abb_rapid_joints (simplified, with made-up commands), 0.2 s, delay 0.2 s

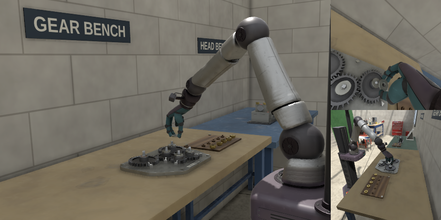R joints 15 29 -7 91 20 25 -24, 619 -176 943, 0 -1 -100, 98 -21 0, 28, tips 15 24 124, 24 67 125, 6 67 125, -10 42 58, -21 40 53. Torso joints 597. Base. Camera -191 924 1241, 61 -78 -14, -79 -61 -3
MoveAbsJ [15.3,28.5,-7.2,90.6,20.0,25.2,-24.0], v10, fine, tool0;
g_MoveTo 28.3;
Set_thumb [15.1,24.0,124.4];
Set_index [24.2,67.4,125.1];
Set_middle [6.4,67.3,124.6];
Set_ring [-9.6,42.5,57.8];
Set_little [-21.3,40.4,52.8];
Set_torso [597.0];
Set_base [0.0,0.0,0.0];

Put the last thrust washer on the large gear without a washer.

MoveAbsJ [6.9,25.4,-3.9,92.6,20.0,26.9,-27.4], v300, fine, tool0;
g_MoveTo 13.1;
Set_thumb [15.8,30.2,123.3];
Set_index [23.7,64.6,124.8];
Set_middle [6.4,64.7,124.2];
Set_ring [-9.7,42.7,57.7];
Set_little [-20.7,40.6,53.4];
Set_base [0.0,-0.2,0.0];
